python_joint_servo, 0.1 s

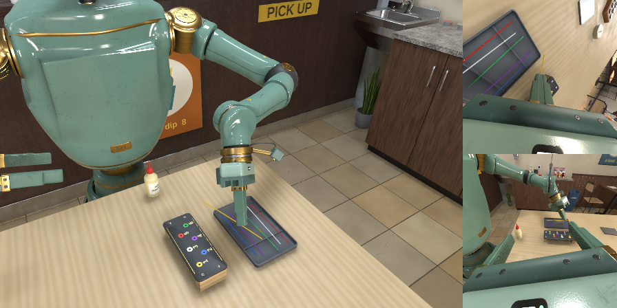R joints 46 52 -23 107 -77 87 -100, 456 -169 243, -6 96 -26, 95 13 27, 110. L joints 74 43 -73 108 68 -79 -46, 594 149 84, 56 -21 -80, 55 -63 56, 0. Torso joints 262. Camera 1029 -121 607, -72 40 -57, 48 88 1
right.servo_j([0.795, 0.915, -0.402, 1.869, -1.338, 1.511, -1.749])
right.gripper.move(0.110)
left.servo_j([1.300, 0.746, -1.273, 1.878, 1.192, -1.372, -0.800])
left.gripper.move(0.000)
torso.move(0.262)

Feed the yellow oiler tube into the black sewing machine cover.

left.servo_j([1.267, 0.712, -1.197, 1.837, 1.247, -1.301, -0.578])
